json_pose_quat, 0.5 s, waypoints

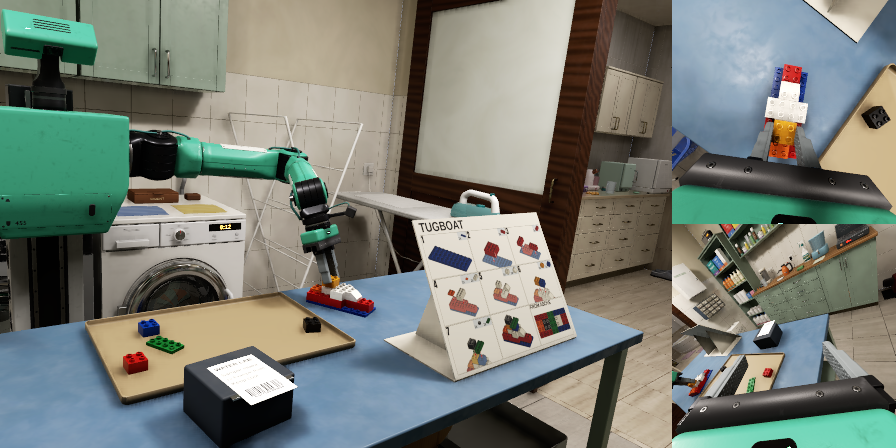R 569 -209 227, 83 48 -27, 39 -86 -33, 110. L 538 523 68, 32 16 -93, 43 -90 -1, 31. Base. Camera 1438 -189 431, -77 61 -20, 61 79 8
{"right": {"position": [0.569, -0.209, 0.227], "rotation": [0.257, -0.793, -0.070, -0.548], "gripper": 0.110}, "left": {"position": [0.538, 0.523, 0.068], "rotation": [0.043, -0.959, -0.217, -0.176], "gripper": 0.031}, "base": [0.000, 0.000, 0.000]}

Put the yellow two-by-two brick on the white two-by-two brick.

{"right": {"position": [0.570, -0.209, 0.227]}, "left": {"position": [0.538, 0.523, 0.066], "rotation": [0.042, -0.960, -0.218, -0.170], "gripper": 0.042}}
